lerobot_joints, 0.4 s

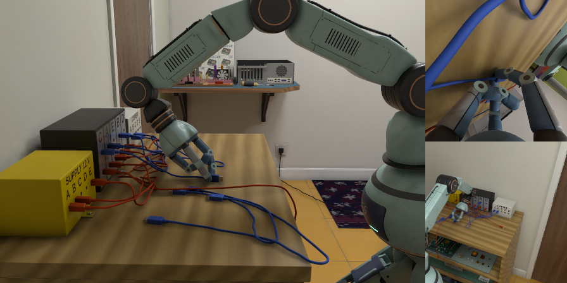R joints -1 46 71 10 92 -168, 436 48 831, -62 16 -76, -74 20 65, 16, tips 0 28 100, 10 1 143, -10 1 143. Torso joints 185. Base. Camera 405 944 1160, 2 -96 -26, -100 -2 -1
{"j1.pos": -0.7, "j2.pos": 46.0, "j3.pos": 70.8, "j4.pos": 9.6, "j5.pos": 91.7, "j6.pos": -167.6, "grip.pos": 12, "thumb_x.pos": 0.0, "thumb_y.pos": 28.2, "thumb_z.pos": 100.5, "index_x.pos": 10.0, "index_y.pos": 1.3, "index_z.pos": 142.6, "middle_x.pos": -10.2, "middle_y.pos": 1.4, "middle_z.pos": 142.8, "t1.pos": 184.5, "forward.pos": 0.0, "left.pos": 0.0, "turn_left.pos": 0.0}

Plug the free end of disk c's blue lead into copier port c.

{"j1.pos": 0.6, "j2.pos": 42.4, "j3.pos": 72.0, "j4.pos": 10.5, "j5.pos": 92.5, "j6.pos": -164.7, "grip.pos": 9, "thumb_x.pos": 0.0, "thumb_y.pos": 28.2, "thumb_z.pos": 100.5, "index_x.pos": -8.0, "index_y.pos": -0.9, "index_z.pos": 132.6, "middle_x.pos": 7.7, "middle_y.pos": -0.8, "middle_z.pos": 132.7, "t1.pos": 184.5, "forward.pos": -0.1, "left.pos": 0.0, "turn_left.pos": 0.0}
